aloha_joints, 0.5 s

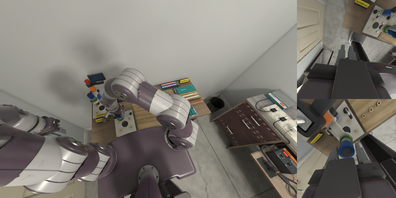R joints -49 29 30 88 -2 32 79, 332 117 246, 2 -1 -100, -48 -88 0, 54. L joints 47 0 0 135 0 45 -39, 231 372 416, 1 0 -100, 14 -99 0, 13. Torso joints 915. Base. Camera 7 -16 926, 50 -14 -86, -27 -96 0
[0.822, -0.005, -0.006, 2.364, 0.006, 0.785, -0.686, 0.14, -0.852, 0.504, 0.531, 1.539, -0.030, 0.559, 1.377, 0.57, 0.915, 0.000, 0.000, 0.000]

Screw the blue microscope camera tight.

[0.822, -0.005, -0.006, 2.365, 0.006, 0.785, -0.686, 0.14, -0.852, 0.505, 0.524, 1.545, -0.032, 0.559, 0.256, 0.57, 0.915, 0.000, 0.000, 0.000]
